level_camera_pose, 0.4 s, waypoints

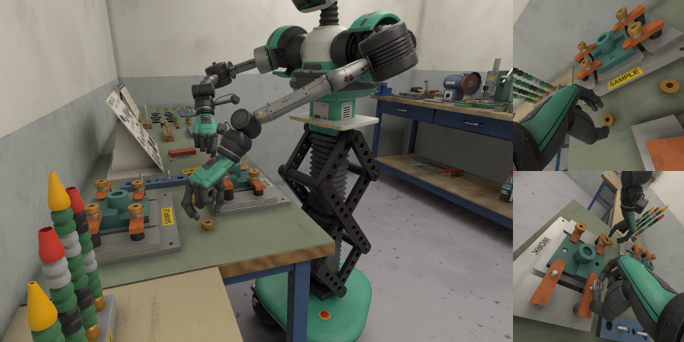R -142 290 951, 0 100 0, 17 0 -99, 10, tips 18 29 106, 18 64 108, 6 45 62, -10 43 56, -22 42 51. L -122 332 666, 0 100 0, 87 0 49, 38, tips 15 -20 124, 24 -73 125, 6 -73 125, -10 -40 66, -22 -39 59. Base. Camera 381, 0 33 94, 100 1 0
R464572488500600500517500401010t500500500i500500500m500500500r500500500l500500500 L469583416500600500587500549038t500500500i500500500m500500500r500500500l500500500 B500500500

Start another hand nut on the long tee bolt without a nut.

R464575488499600500517500401000t499504498i501493497l501499501 L470590417500600500587500549032t500496500i500504500m500504500l501500500
